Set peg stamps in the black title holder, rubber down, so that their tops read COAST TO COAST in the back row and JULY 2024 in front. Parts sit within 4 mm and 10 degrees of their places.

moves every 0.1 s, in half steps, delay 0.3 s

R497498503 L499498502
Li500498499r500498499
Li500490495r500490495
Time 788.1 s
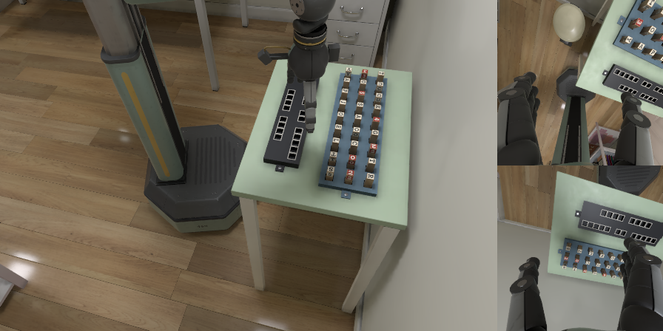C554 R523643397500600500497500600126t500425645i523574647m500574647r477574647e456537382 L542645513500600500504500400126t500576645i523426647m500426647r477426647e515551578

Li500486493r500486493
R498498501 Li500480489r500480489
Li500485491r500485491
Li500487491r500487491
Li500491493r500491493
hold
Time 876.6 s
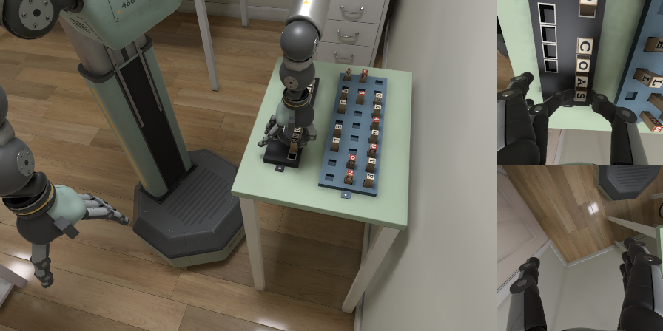C554 R419643318500600500561500579126t500425645i523574647m500574647r477574647e358536348 L519691408500600500596500472013t500517644i523423645m500487645r477416643e541585469

Lt500495498m500507497r500496498
Lt500498499m500503499r500499499
L501500502t500501500m500499500r500501500
Lr500501501
L499500502t500501500
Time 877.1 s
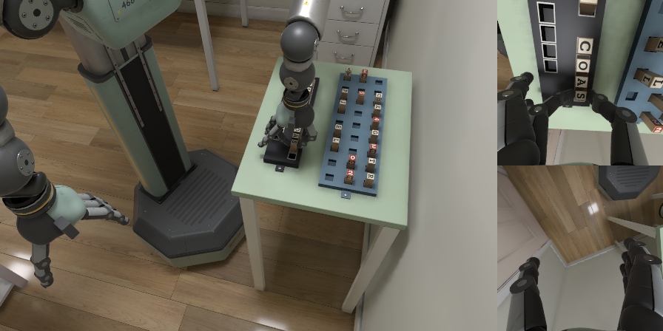C554 R419643318500600500561500579126t500425645i523574647m500574647r477574647e358536348 L519692408500600500596500472013t500517644i523423645m500486645r477415643e541585469

Lt500501500m500499500
Lt500504500i500495498m500496500r500498499
L499496502t500509500i500489495m500491500r500492495
L499492502t500511501i500486493m500489501r500488491
L501478502t500510501i500484490m500489501r500491494
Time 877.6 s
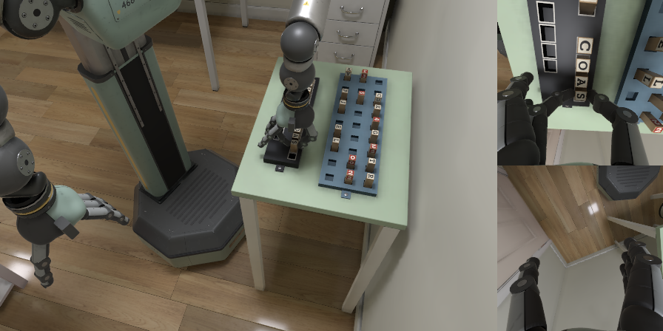C554 R419643318500600500561500579126t500425645i523574647m500574647r477574647e358536348 L519692408500600500596500472016t500519644i523423645m500485646r477416643e541586469

L503466503i500486490r500489491
L512458499i500489492
L527456493r500494495
L547470483i500497497r500496496e497476495
L565488479
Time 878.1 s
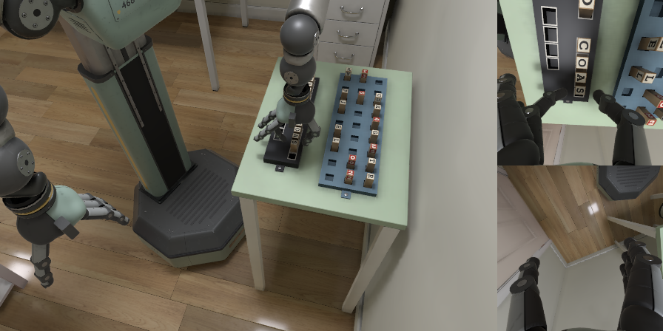C554 R419643318500600500561500579126t500425645i523574647m500574647r477574647e358536348 L519688408500600500596500472040t500530645i523405635m500472646r477405636e541583470

L577496471i500499499
L587500469i500498498
L589500468
L591502468i500496496
L587504469i500496496
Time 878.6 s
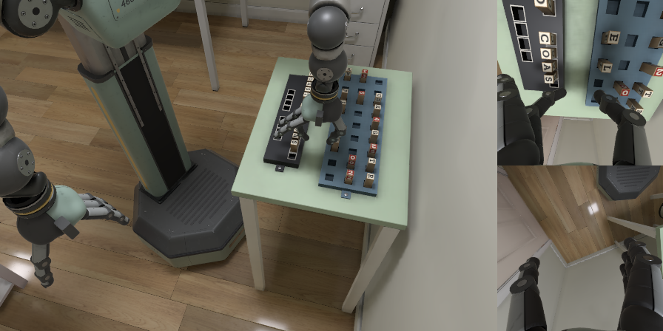C554 R419643318500600500561500579126t500425645i523574647m500574647r477574647e358536348 L536682401500600500596500472043t500531645i523401632m500471647r477398629e540579469

L583506470
L570508475
L553508482
L536506488
L519508495
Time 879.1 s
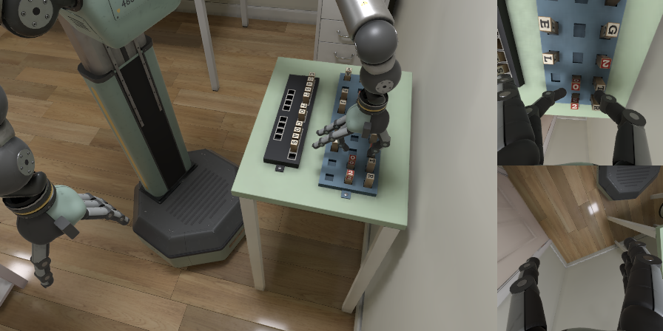C554 R419643318500600500561500579126t500425645i523574647m500574647r477574647e358536348 L559683392499600500596501472043t500531645i523401632m500471647r477398629e534582458

L508504500
hold
hold
hold
L497498505
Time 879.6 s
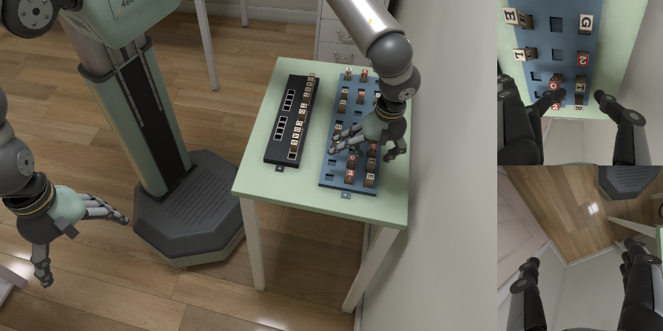C554 R419643318500600500561500579126t500425645i523574647m500574647r477574647e358536348 L567685389500600500596500472043t500531645i523401632m500471647r477398629e527588449

Re505508503 L497500505t500498500i500497497m500502500
L497508505t500494500m500505500
L497514505t500491500m500508500
L499516504t500489500m500510500
L499522504t500489500m500512500
L497518503t500496499i500497497m500505499r500501501
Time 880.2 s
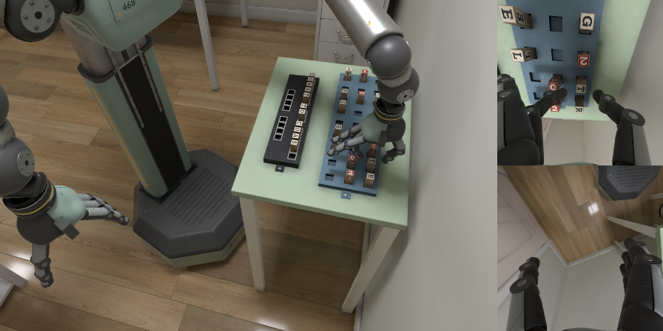C554 R419643318500600500561500579126t500425645i523574647m500574647r477574647e358537349 L566686389500600500596500472037t500528645i523401632m500473647r477398629e528589450

L499512504t500499500i500496496m500501500r500499500
L500506506t500497500i500496496m500501500
L498502507t500498500m500502500
L497500505t500495498i500497497m500507498r500503503
L499498504t500498500i500496496m500502500r500501501
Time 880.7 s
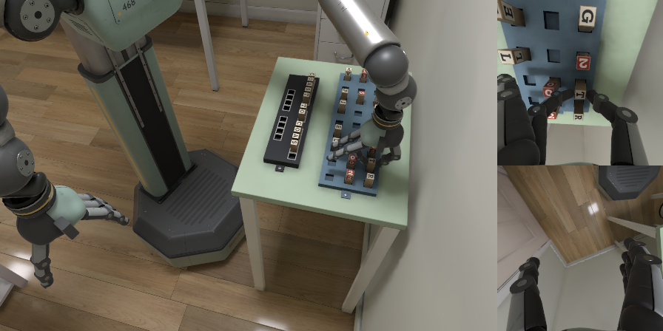C554 R419643318500600500561500579126t500425645i523574647m500574647r477574647e358537349 L567691389500600500596500472018t500519645i523402633m500483646r477397629e526593448

L499488504t500497499m500503499
L499476504t500494498i500497498m500507497r500502501
L497458505t500491497i500501501m500513495r500506505
L495444505t500492497i500505503r500508506
L486436508i500507505r500506505
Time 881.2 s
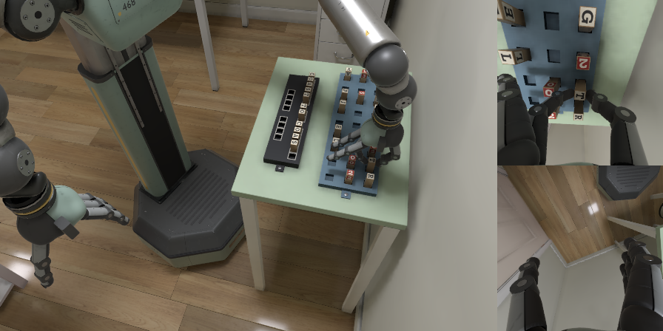C554 R419643318500600500561500579126t500425645i523574647m500574647r477574647e358537349 L567691389500600500596500472015t500517645i523402634m500484647r477398630e526593448

L471442514i500506505r500504503
L449460518i500507504r500502501
L431480520i500507504r500502501
L417492524i500506504
L410494526i500507504r500504502
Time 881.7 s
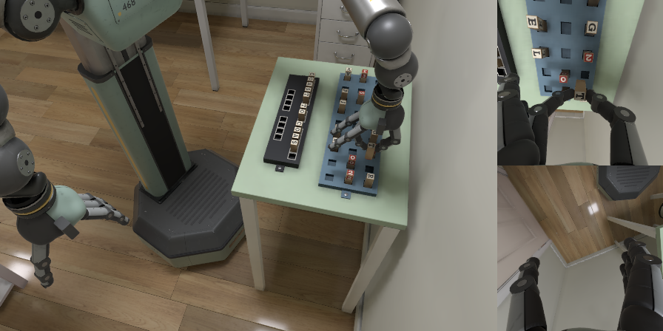C554 R419643318500600500561500579126t500425645i523574647m500574647r477574647e358537349 L562676391501600500596499472012t500516645i523408638m500486646r477409639e531582454

L406498527r500505503e513482526
L406500527i500503501r500505503e506478515
L410504528i500502501r500505502e502488506
L414506527
L429508521i500503501r500502501
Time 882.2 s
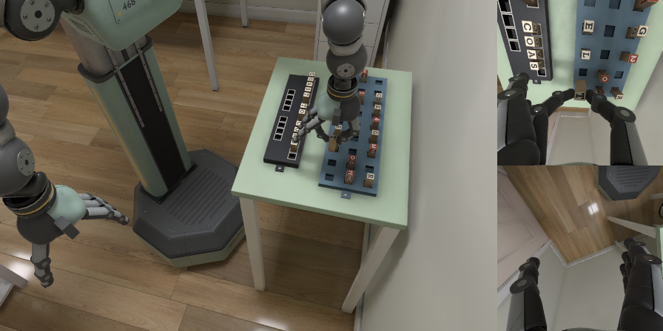C554 R419643318500600500561500579126t500425645i523574647m500574647r477574647e358537349 L539675397501600500596499472012t500516645i523419644m500486646r477415642e538576465

L442508517i500502501r500504502
L462510512
L477510508
L489506505
hold
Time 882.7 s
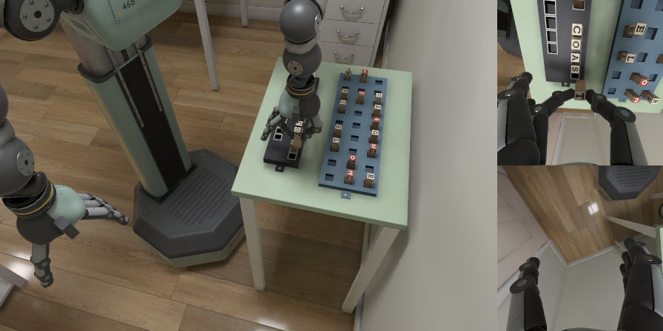C554 R419643318500600500561500579126t500425645i523574647m500574647r477574647e358537349 L519677402500600500596500472012t500516645i523421645m500486646r477420644e539576467

hold
hold
L501506504
L499518502500498500500
L499528502
L501532502
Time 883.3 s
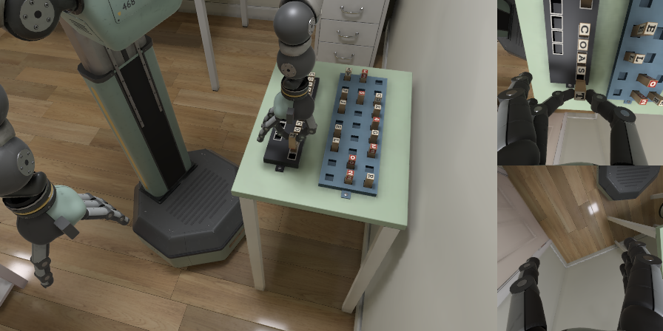C554 R419643318500600500561500579126t500425645i523574647m500574647r477574647e358537349 L518678402500600500596500472012t500516645i523421645m500486646r477422645e539577466

L501530504
L499524504
L499518502
L499514502
L499514502
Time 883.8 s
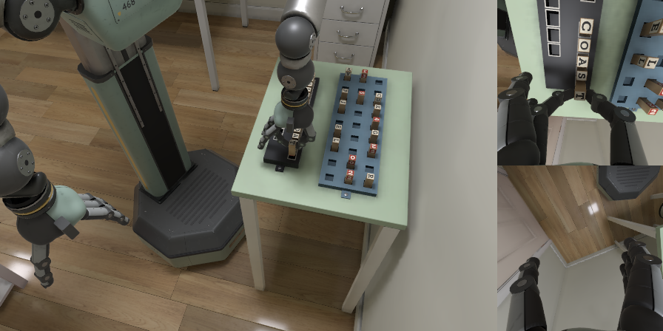C554 R419643318500600500561500579126t500425645i523574647m500574647r477574647e358537349 L518686402500600500596500473012t500516645i523421645m500486646r477422645e538582465

L501514502
L501512502
L499508504
L499504504
hold
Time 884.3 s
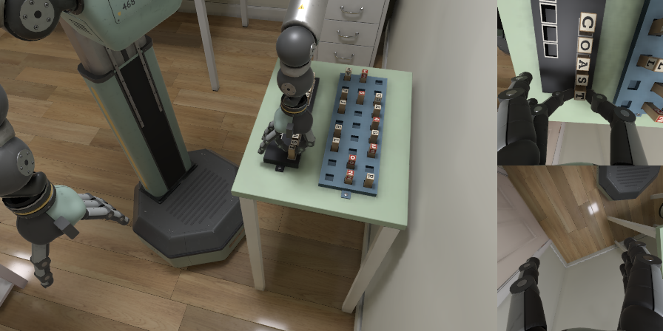C554 R419643318500600500561500579126t500425645i523574647m500574647r477574647e358537349 L518691402500600500596500473012t500516645i523421645m500486646r477422645e538585464

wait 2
Lt500496499m500506498
L499500502t500499500m500501500
Lt500501500m500499500
hold
Lt500501500m500499500
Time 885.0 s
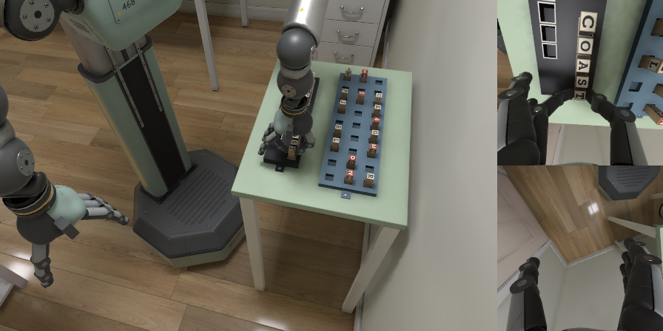C554 R419643318500600500561500579126t500425645i523574647m500574647r477574647e358537349 L518692402500600500596500473013t500516645i523421645m500485646r477422645e538586464

Lt500502500
L501498502t500506500i500498499m500495500r500498499
L501492502t500510500i500488493m500491500r500487493
L499478502t500512500i500483490m500488500r500484491
L501466504i500483489r500485491
L509458512t500506500i500488491r500488491e508470514
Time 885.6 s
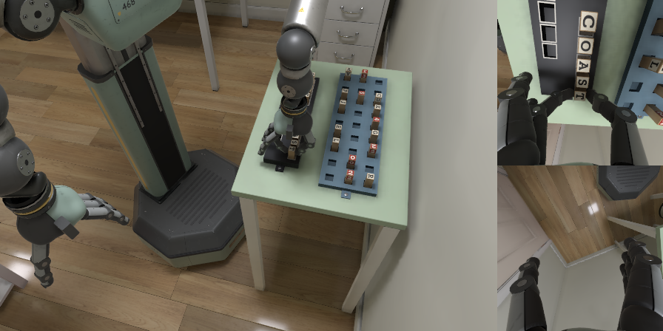C554 R419643318500600500561500579126t500425645i523574647m500574647r477574647e358537349 L517692402500600500596500473017t500518645i523421645m500483646r477422645e538586464

L518456522i500493494r500490492e510464522
L532472535i500495496
L544486548i500497497
L555496560
L561498565i500499499r500499499
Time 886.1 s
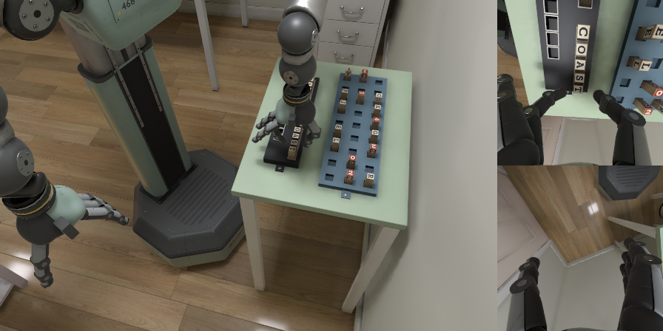C554 R419643318500600500561500579126t500425645i523574647m500574647r477574647e358536349 L519684404500600500596500473041t500530645i523402633m500471646r477403634e540579468

L561498567
L561498565
L561502567
L561504565e509494560
L560506563e507492556
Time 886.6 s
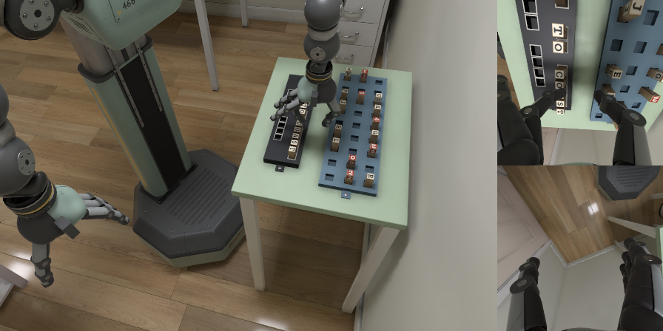C554 R419643318500600500561500579126t500425645i523574647m500574647r477574647e358537349 L532682418500600500596500473043t500531645i523398629m500471646r477398630e546577485

L555506560500502500500
L547506554
L538508542
L524508527
L512508515
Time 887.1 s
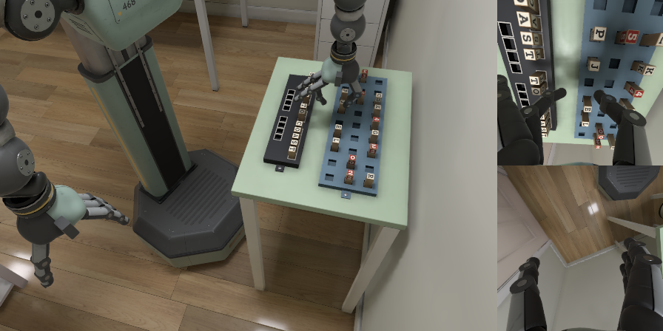C554 R419643318500600500561500579126t500425645i523574647m500574647r477574647e358537349 L549683435500600500596500472043t500531645i523397629m500471646r477398629e548576501

L506504507499500498500
hold
hold
hold
hold
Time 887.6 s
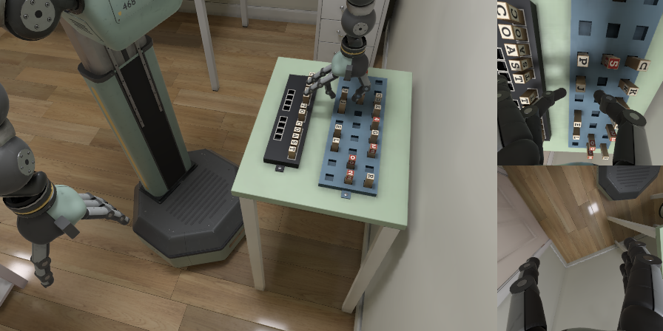C554 R419643318500600500561500579126t500425645i523574647m500574647r477574647e358537349 L557685443500600500596500472043t500531645i523397629m500471646r477398629e549578507

L498508501t500498500m500501500
L498516501t500495500m500505500
L499522502t500491500m500508500
L499522502t500489500m500511500
L499518502t500488500m500512500
L501510502t500497499i500501501m500504499r500501501
